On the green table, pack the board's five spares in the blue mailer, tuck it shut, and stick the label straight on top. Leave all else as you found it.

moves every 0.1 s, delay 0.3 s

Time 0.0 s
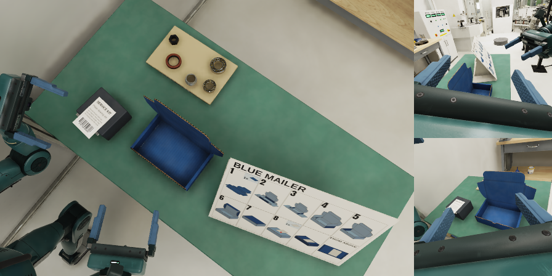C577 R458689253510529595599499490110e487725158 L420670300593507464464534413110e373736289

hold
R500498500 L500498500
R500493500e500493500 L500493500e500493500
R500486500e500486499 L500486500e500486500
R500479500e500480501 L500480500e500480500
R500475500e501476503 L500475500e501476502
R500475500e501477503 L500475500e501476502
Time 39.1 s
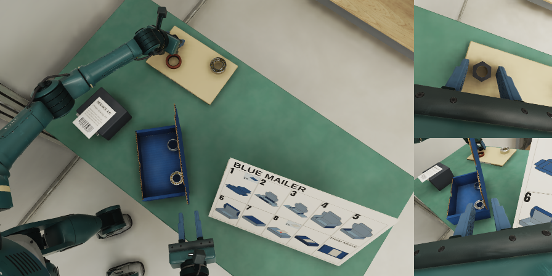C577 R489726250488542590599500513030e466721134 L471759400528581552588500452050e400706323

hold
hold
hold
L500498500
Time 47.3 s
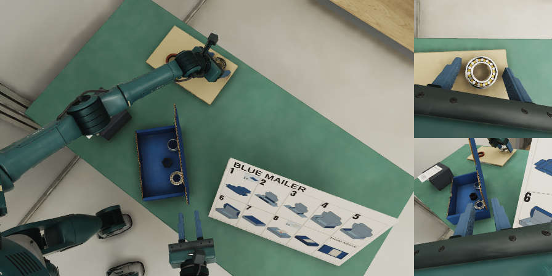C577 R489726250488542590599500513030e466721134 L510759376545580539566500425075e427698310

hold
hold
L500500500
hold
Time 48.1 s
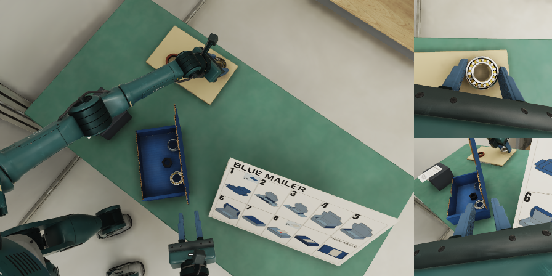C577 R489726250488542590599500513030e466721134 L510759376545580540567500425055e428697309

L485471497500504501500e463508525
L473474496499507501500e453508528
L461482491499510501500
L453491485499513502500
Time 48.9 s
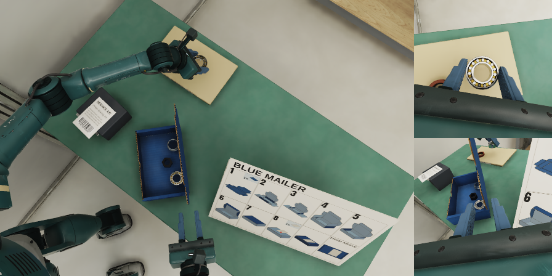C577 R489726250488542590599500513030e466721134 L492746371548582532553502415055e399703324

L473496450498511502500
L477497448499510502500
L480497447499510502500
L483496446499509502500
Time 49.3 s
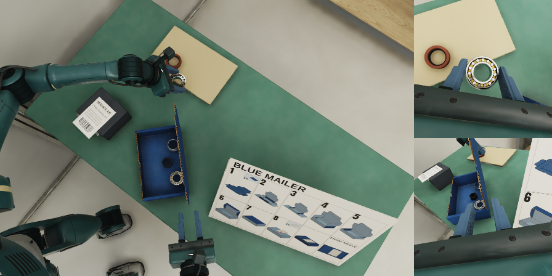C577 R489726250488542590599500513030e466721134 L477744352551583520535501406055e377699330

L486496446499508501500
L488496446499508501500
L489496445499508501500
L491497444499507501500
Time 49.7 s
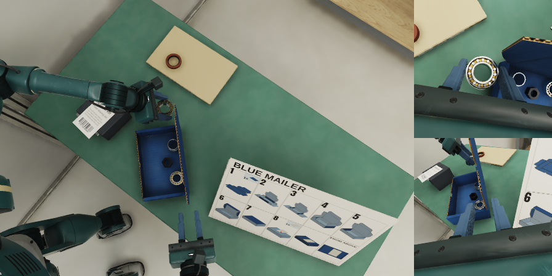C577 R489726250488542590599500513030e466721134 L469743329551585513522502402055e367694331

L492497445499507501500
L493496446499506501500
L494497451499505501500
L496498458499505501500
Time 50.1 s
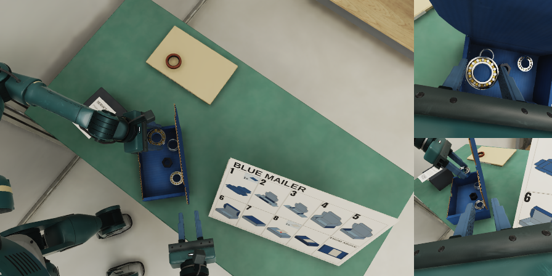C577 R489726250488542590599500513030e466721134 L465742305551586506511501401055e367696330

L497498468500504500500
L497498476500503500500
L498498486
L500499494
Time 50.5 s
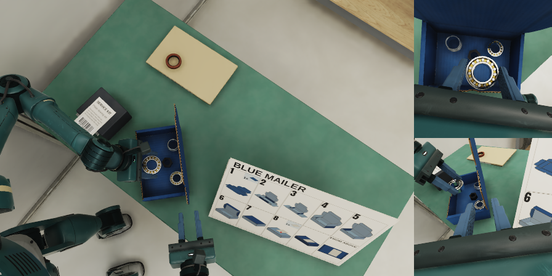C577 R489726250488542590599500513030e466721134 L463742285550587502503500400055e374706326

hold
hold
L501510500
L503520500
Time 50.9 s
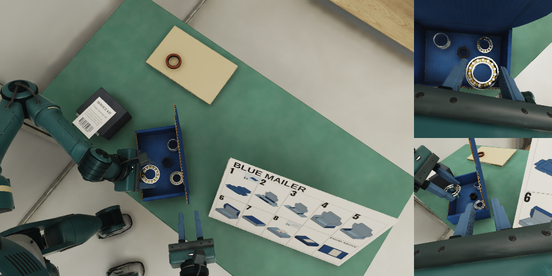C577 R489726250488542590599500513030e466721134 L462741280550587501501500400055e377709324

L504526500
L504527500
L503526499
L502523500
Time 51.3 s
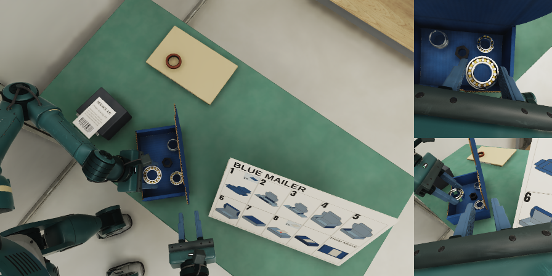C577 R489726250488542590599500513030e466721134 L463747280550587501501500400055e376711323

L501519500
L501515499499499500514
L500509500500499500508
L500503500500500500500
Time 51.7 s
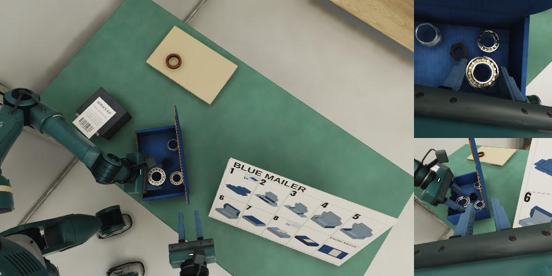C577 R489726250488542590599500513030e466721134 L465758280549587501501500400055e375715320

hold
L499500500
L498489500
L496476501500500500509
L496465506
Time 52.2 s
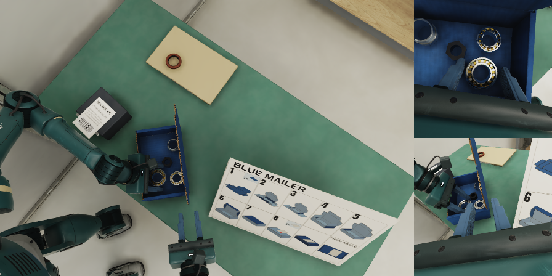C577 R489726250488542590599500513030e466721134 L465761280550587501501500400063e374716319

L496463513500498500500
L499475530500494500500
L503490546500490500500
L505498554500488499500
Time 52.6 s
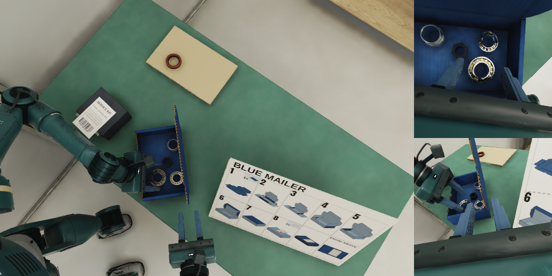C577 R489726250488542590599500513030e466721134 L464752281550587501502500400072e374713322

L505500555501488499500
L505501555501488499500
L505501554501488499500e492481508
L505501554501488499500e495485506
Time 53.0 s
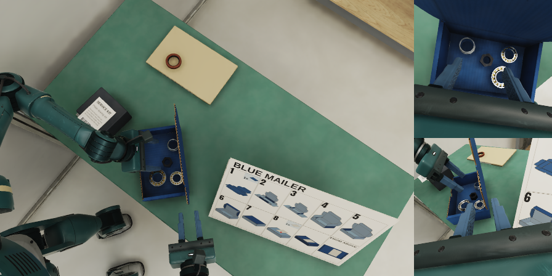C577 R489726250488542590599500513030e466721134 L464745298550586507514500401072e370703327

L505501555501489499500
L504501555501489499500
L504500555501488498500
L505500554501488498500
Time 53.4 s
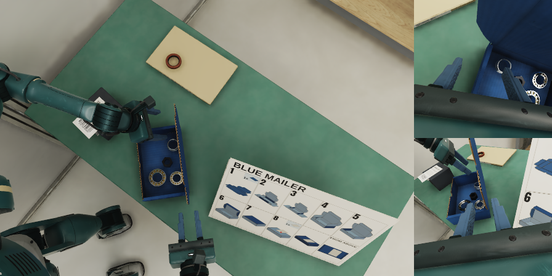C577 R489726250488542590599500513030e466721134 L466745322549585517532501405072e366695330

L505501554501489499500
L505501554501489499500
L504501551501489499500
L504500546501490499500
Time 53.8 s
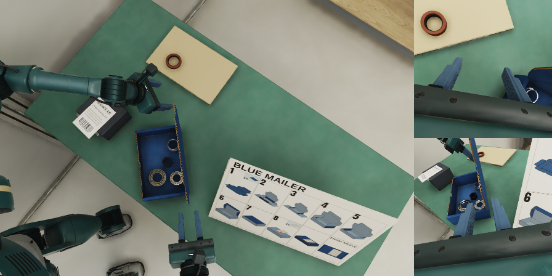C577 R489726250488542590599500513030e466721134 L468745346548584526548500412072e367694331

L504500539501491499500
L503500530502493499500
L502500521501496500500
L501500511501498500500
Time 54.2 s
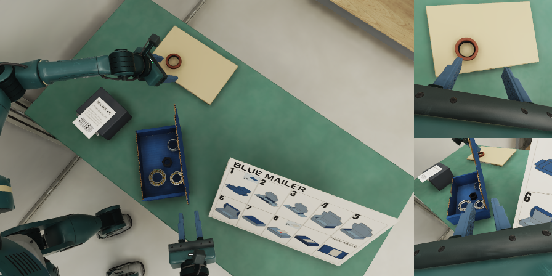C577 R489726250488542590599500513030e466721134 L469745368544583534561500421072e372697330

hold
hold
hold
hold
